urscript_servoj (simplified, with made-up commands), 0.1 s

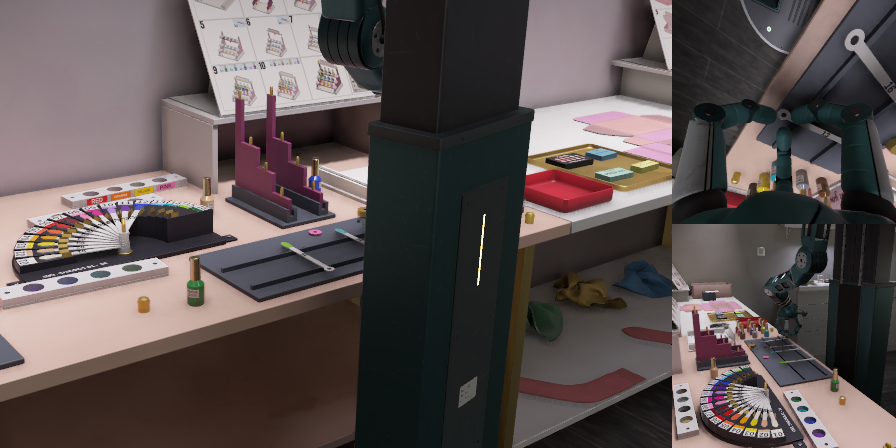R joints 87 2 70 -39 -84 -69, 26 -274 26, 0 0 -100, 99 -16 0, 20, tips 0 -19 136, 15 9 136, -16 9 137. Torso joints 835. Base. Camera -746 1039 564, 58 -74 -33, -78 -63 4
servoj([1.5141, 0.0352, 1.2282, -0.6849, -1.4714, -1.2107])
rq_move(221)
set_thumb([0.000, -0.019, 0.136])
set_index([0.015, 0.009, 0.136])
set_middle([-0.016, 0.009, 0.137])
set_torso([0.835])
set_base([0.000, 0.000, 0.0000])

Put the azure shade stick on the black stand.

servoj([1.5118, 0.0495, 1.1798, -0.6908, -1.4358, -1.1989])
rq_move(220)
set_index([0.016, 0.009, 0.136])
